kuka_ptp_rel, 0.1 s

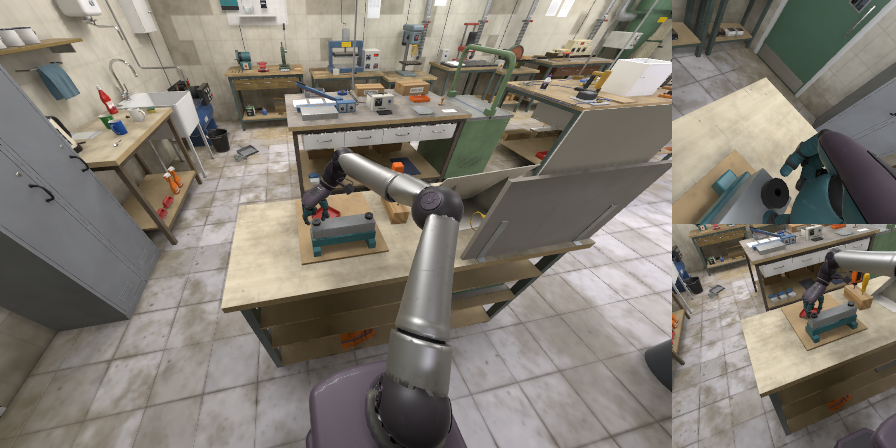R joints 27 61 60 59 -13 79 -88, 623 97 156, 2 -1 -100, -22 98 -1, 25, tips 15 19 125, 15 74 125, 6 44 74, -10 40 66, -21 39 60. Torso joints 679. Base. Camera 24 137 709, 71 -14 -69, -19 -98 0

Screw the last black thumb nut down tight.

PTP_REL {A1 -1.38, A2 0.74, A3 -0.23, A4 -2.19, A5 -0.78, A6 2.71, A7 -2.41}
GRIP(19.3)
SET_thumb({thumb_x 0.0, thumb_y 4.0, thumb_z 0.0})
SET_index({index_x 0.1, index_y -4.7, index_z 0.0})
